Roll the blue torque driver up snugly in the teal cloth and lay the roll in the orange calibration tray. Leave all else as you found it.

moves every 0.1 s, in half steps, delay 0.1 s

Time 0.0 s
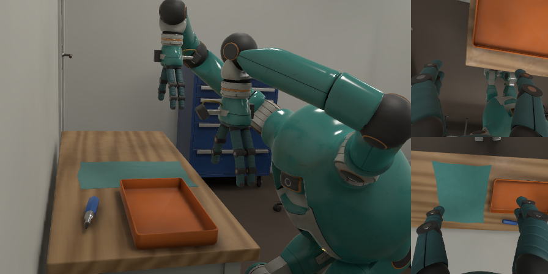C513 R476546558500600499538499407126t500425646i512574647m488574647e489517626 L515566472500600500462500592126t500575645i512426647m488426647e578532440

hold
B500498499
B501494498
B502488495
B503482492
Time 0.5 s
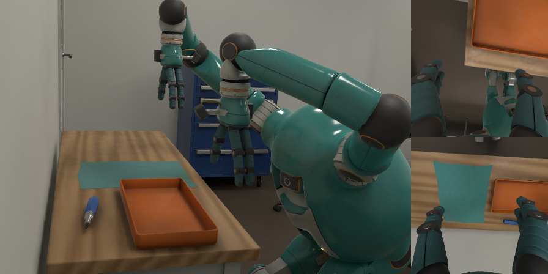C513 R475546561500600500537500407126t500425646i512574647m488574647e488517629 L513566474500600500462500593126t500575645i512426647m488426647e575532442

B504477490
B505473489
B506469487
B506466486
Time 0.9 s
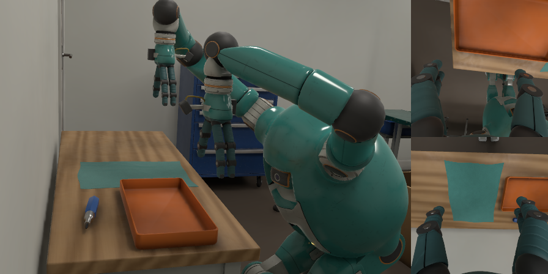C513 R468546575500600500534500406126t500425646i512574647m488574647e484517642 L504566487500600500465500594126t500575645i512426647m488426647e565532453

B506464485
B506464485
B506465485
B506466486
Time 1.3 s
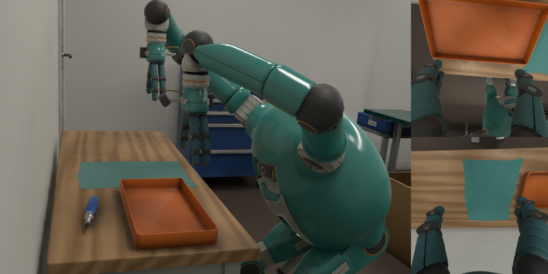C513 R461546592500600499530499405126t500425646i512574647m488574647e480517656 L493566503500600500469500595126t500575645i512426647m488426647e554532465

B506469487
B505472488
B504476490
B503481492
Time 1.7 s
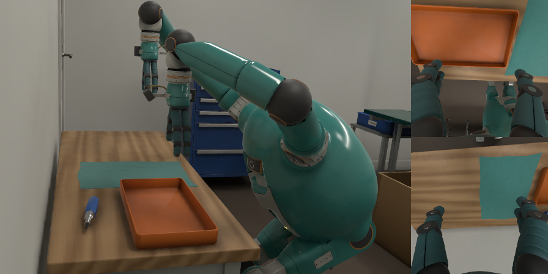C513 R455546609500600499526499404126t500425646i512574647m488574647e476517673 L483566519500600500473500596126t500575645i512426647m488426647e543532478

B502487495
B501493497
hold
hold
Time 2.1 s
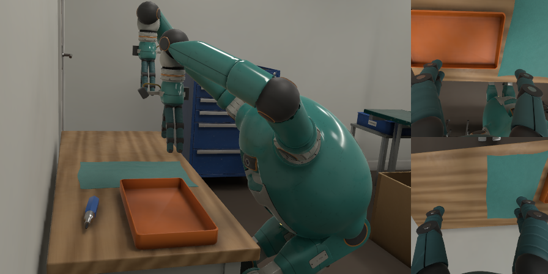C513 R453546616500600499525499403126t500425646i512574647m488574647e474517681 L480566525500600500474500597126t500575645i512426647m488426647e538532485

R506508500t500503500i500497500m500497500 L494504494500492500500t500497500i500503500m500503500
R511520504t500512500i500489500m500489500 L484508491500480500500t500488500i500512500m500512500
R521536507i500488500m500488500 L470512484500466500500t500488500i500512500m500512500
R529550507t500510499i500489499m500489499 L459518476500454500500t500490500i500511500m500511500
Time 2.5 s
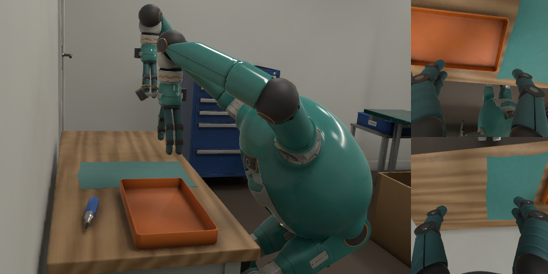C513 R455549616500600499525499403116t500433646i512566647m488566647e474518682 L478567523500600500465500594116t500567646i512434647m488434647e537532485

R535560507t500507499i500490499m500490499e490528530 L453522470500446500500t500493500i500511500m500511500
R539564509t500506500i500489500m500489500e488532530 L452522467500442500500t500494500i500511500m500511500
R541566511t500506500i500488500m500488500 L449522469500440500500t500495500i500511500m500511500
R541566511t500506500i500488500m500488500 L449522469499438502500t500494500i500511500m500511500
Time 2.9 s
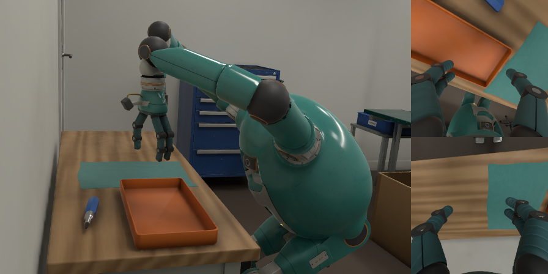C513 R462562617500600500525500403093t500442646i512553647m488553647e472523688 L467572517501600500430500572093t500558646i512448647m488448647e533533486

R541566509t500508500i500488500m500488500 L450524467497440501500t500493500i500511500m500511500e475500513
R541566509t500508500i500488500m500488500 L450524467500440500500t500492500i500511500m500511500e474500515
R539562511t500509500i500488500m500488500e491528514 L447524468500442500500t500491500i500512500m500512500e469504517
R533554509t500509500i500488500m500488500e488530511 L447526468499444502500t500491500i500511500m500511500e467508519
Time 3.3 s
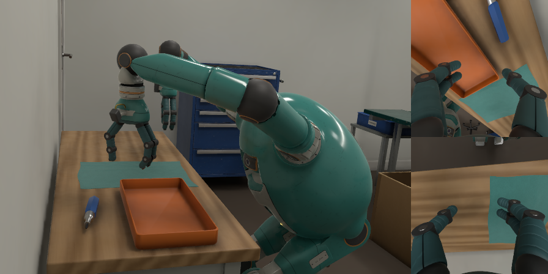C513 R471576620500600500525500403070t500451646i512538647m488538647e472528693 L457577510501600501406500533072t500549646i512461647m488461647e527534489

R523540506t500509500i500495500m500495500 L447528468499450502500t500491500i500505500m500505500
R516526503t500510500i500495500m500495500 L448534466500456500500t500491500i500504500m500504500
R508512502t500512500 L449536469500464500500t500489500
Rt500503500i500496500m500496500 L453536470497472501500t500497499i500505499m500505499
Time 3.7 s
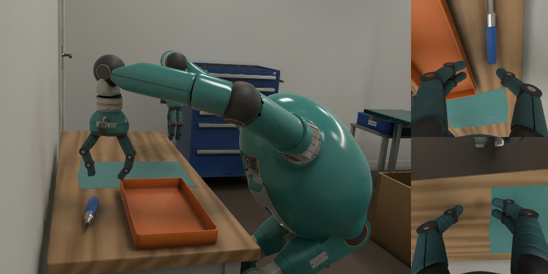C513 R476584621500600500525500403050t500463646i512530647m488530647e470532695 L445583503501600501400501498053t500538646i512469647m488469647e519536494

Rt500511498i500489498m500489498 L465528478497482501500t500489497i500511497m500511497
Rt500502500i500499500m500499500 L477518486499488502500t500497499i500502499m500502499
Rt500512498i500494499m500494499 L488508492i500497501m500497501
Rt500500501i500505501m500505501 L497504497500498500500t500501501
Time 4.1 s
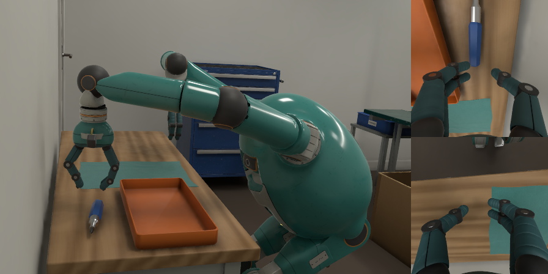C513 R476584621500600500525500403036t500471645i512524646m488524646e470532695 L438589498500600500401500485038t500530644i512475645m488475645e512540498

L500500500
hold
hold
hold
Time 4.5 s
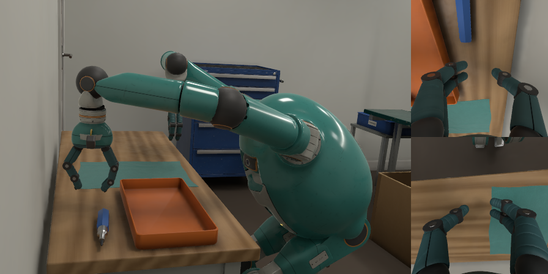C513 R476584621500600500525500403039t500471646i512527647m488527647e470532695 L438589498500600500401500484043t500531645i512471647m488471647e512540498

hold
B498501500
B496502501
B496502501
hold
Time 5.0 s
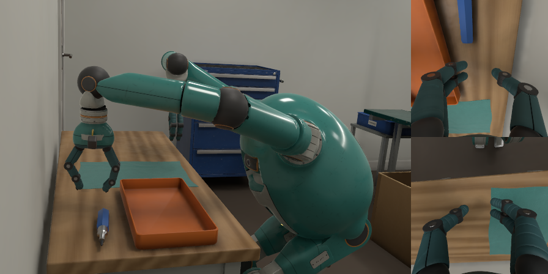C513 R478584620500600500525500403039t500471646i512527647m488527647e471532695 L440589498500600500401500484043t500531645i512471647m488471647e513540498

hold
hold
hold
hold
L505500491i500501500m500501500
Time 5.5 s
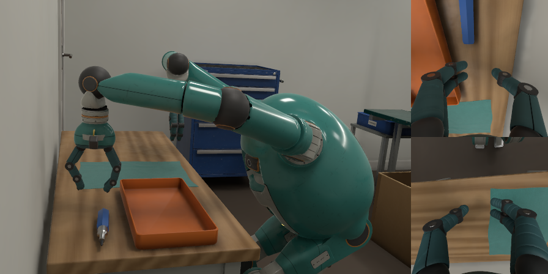C513 R477584620500600500525500403039t500471646i512527647m488527647e471532695 L440589498500600500401500484043t500531645i512471647m488471647e513540498

L508500482t500495499i500505499m500505499
L516498465500498500500t500497500i500503500m500503500
L522498452500496500500t500495499i500505499m500505499
L527496442500496500500t500489497i500509498m500509498
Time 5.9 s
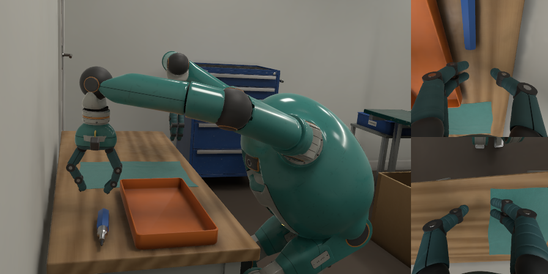C513 R477584620500600500525500403039t500471646i512527647m488527647e471532695 L441589494500600500401500484037t500528645i512474646m488474646e515540496

L528496440500496500500t500500501i500499500m500499500
L527496442500496500500
L526498447
L519498460498498499500
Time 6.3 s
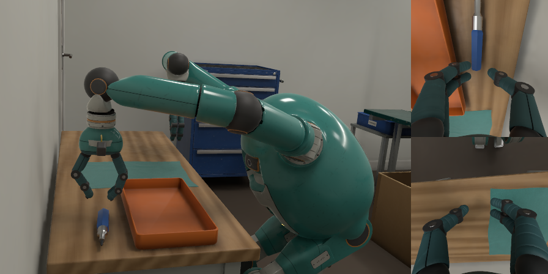C513 R477584620500600500525500403039t500471646i512527647m488527647e471532695 L448588480500600501402500481034t500526645i512475646m488475646e521541490

L512500475
L506500489
L501500496
hold
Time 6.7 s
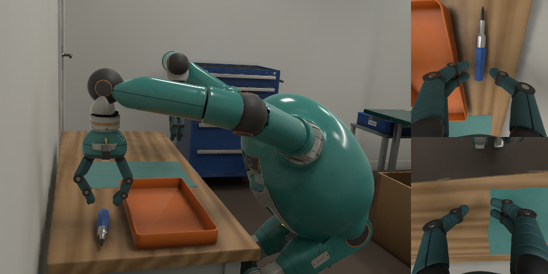C513 R477584620500600500525500403039t500471646i512527647m488527647e471532695 L450588475500600500402500480036t500527646i512474646m488474646e522541490

hold
L497510501
L496522501502500501500
L495536503
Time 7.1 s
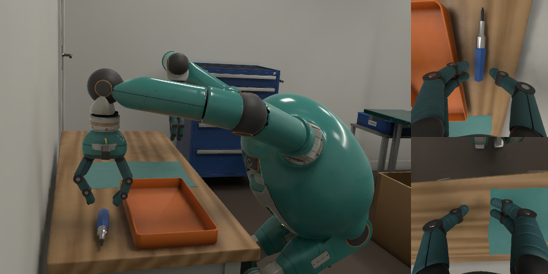C513 R477584620500600500525500403039t500471646i512527647m488527647e471532695 L450589475500600500402500480036t500527646i512474646m488474646e522542489

L496544501
L497544501
L498538499
L500528500
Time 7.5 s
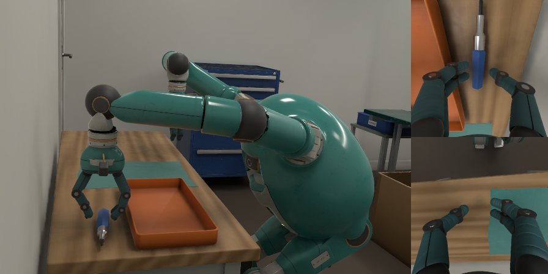C513 R477584620500600500525500403039t500471646i512527647m488527647e471532695 L449597475500600500402500480036t500527646i512474646m488474646e522545488

L500518500
L500508500
hold
hold
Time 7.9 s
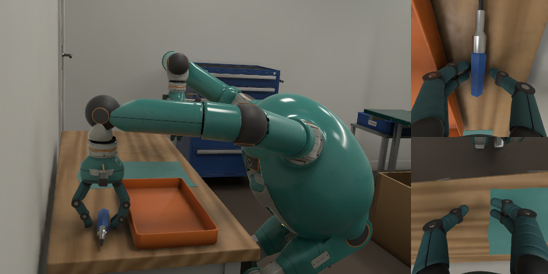C513 R477584620500600500525500403039t500471646i512527647m488527647e471532695 L449601475500600500402500480036t500527646i512474646m488474646e522547487

Lt500495500i500504500m500504500
Lt500494500
Lt500494500i500504500m500504500
Lt500494500i500505500m500505500
Lt500494500
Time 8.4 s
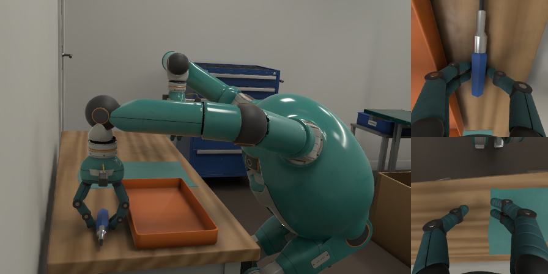C513 R477584620500600500525500403039t500471646i512527647m488527647e471532695 L449601475500600500402500480028t500522646i512477646m488477646e522547487

Lt500499500i500501500m500501500
Lt500493497i500504498m500504498
Lt500487494i500509497m500509497
Lt500482492i500513496m500513496
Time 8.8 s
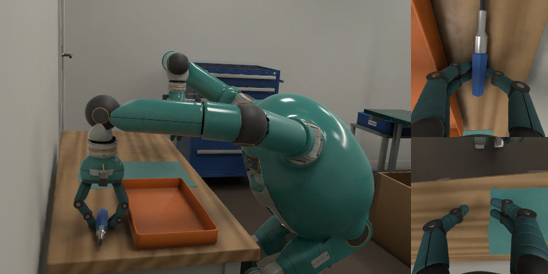C513 R477584620500600500525500403039t500471646i512527647m488527647e471532695 L449601475500600500402500480022t500518645i512479646m488479646e522547487

L500492500t500484493i500513496m500513496
L500482500i500514496m500514496
L500466500
L502454501m500513496e499476510
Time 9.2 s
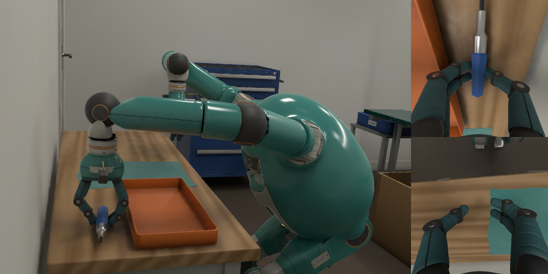C513 R477584620500600500525500403039t500471646i512527647m488527647e471532695 L449599475500600500402500480021t500517645i512479646m488479646e522546488

L500446500
L500448500
L499462502
L500476500
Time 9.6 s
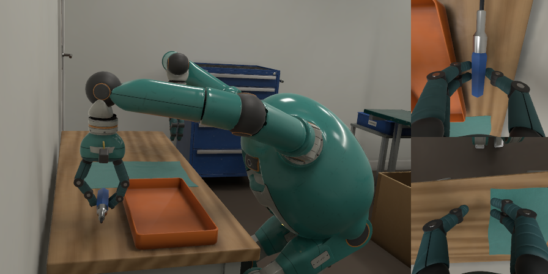C513 R477584620500600500525500403039t500471646i512527647m488527647e471532695 L449588475500600501402500480021t500517645i512479646m488479646e521541490

L500488500
hold
hold
hold
L502500513
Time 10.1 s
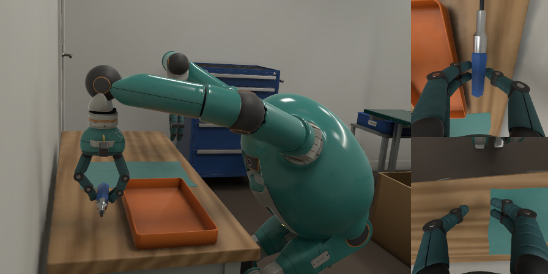C513 R477584620500600500525500403039t500471646i512527647m488527647e471532695 L449586475500600501402500480021t500517645i512479646m488479646e521541491

L505500531
L509500558499498502500
L511500582
L513500595500498500500
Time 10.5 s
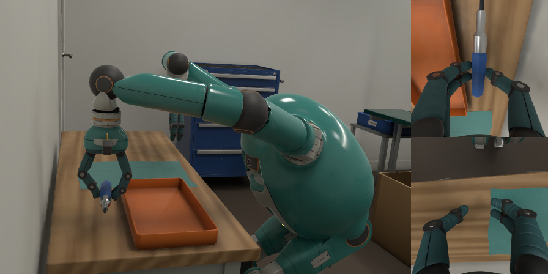C513 R477584620500600500525500403039t500471646i512527647m488527647e471532695 L451587484499600500402499479021t500517645i512479646m488479646e525539489

L513500601
L515500604
L515500604503498499500e494484511
L513500603e488480517
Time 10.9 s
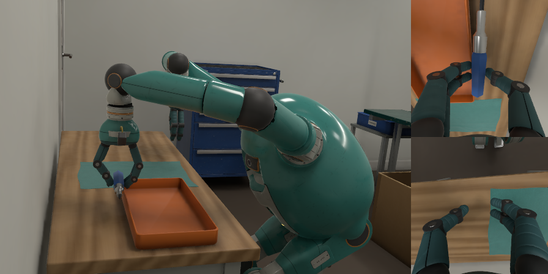C513 R477584620500600500525500403039t500471646i512527647m488527647e471532695 L453587503499600499402499478021t500517645i512479646m488479646e526538489

L513502603
L515502604500498500500
L515502604
L515500604503498499500
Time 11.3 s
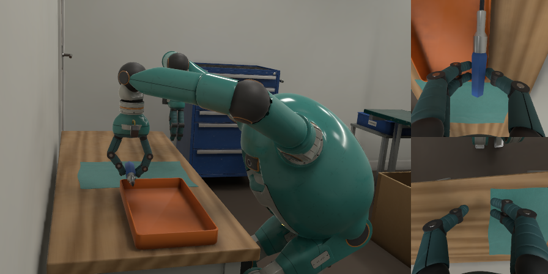C513 R477584620500600500525500403039t500471646i512527647m488527647e471532695 L456587526499600500403499477021t500517645i512479646m488479646e523534493

L513500603503498499500
L513502603e467480542
L513504603500498500500e468478546
L513508601e465484550
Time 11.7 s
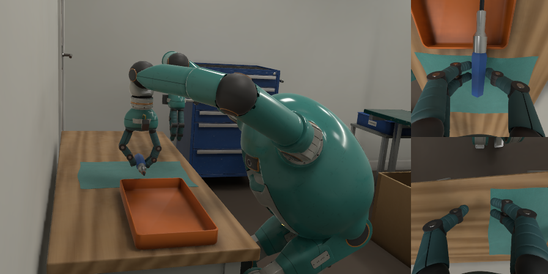C513 R477584620500600500525500403039t500471646i512527647m488527647e471532695 L459588551500600500403500475021t500517645i512479646m488479646e514530503

L514512599e462492551
L513520595e462496553
L513526588e466496552
L509530568
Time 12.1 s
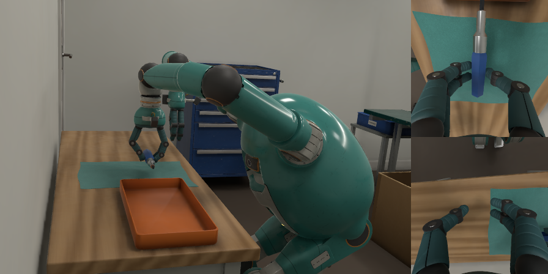C513 R477584620500600500525500403039t500471646i512527647m488527647e471532695 L462590570499600500403499475021t500517645i512479646m488479646e508529512

L505530548
L503530524502498501500
L501528509
L500522500
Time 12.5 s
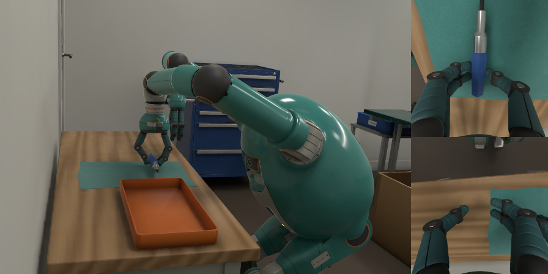C513 R477584620500600500525500403039t500471646i512527647m488527647e471532695 L463598581499600500403499474021t500517645i512479646m488479646e503531518

L500514500
L501506498
hold
Lt500485494i500514495m500514495
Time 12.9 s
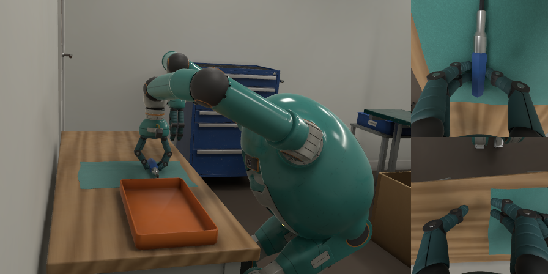C513 R477584620500600500525500403039t500471646i512527647m488527647e471532695 L463601581499600501403499474021t500517645i512479646m488479646e503531518

hold
L500500500t500489496i500511496m500510496
Lt500496499i500504499m500503499
Lt500501500i500499500m500499500
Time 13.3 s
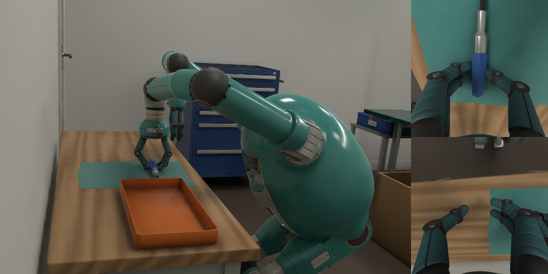C513 R477584620500600500525500403039t500471646i512527647m488527647e471532695 L463601581499600501403499474022t500518645i512479646m488479646e503532518

Lt500502499i500497500m500498500
Lt500502499i500496500m500497500
Lt500503500i500496500m500496500
Lt500508500i500495500m500494500
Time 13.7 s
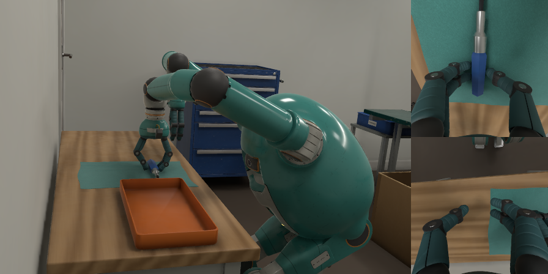C513 R477584620500600500525500403039t500471646i512527647m488527647e471532695 L463601581499600501403499474027t500521645i512476646m488477646e503532518

Li500497500m500496500
Lt500505500
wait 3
L500498500t500501500
L500492500
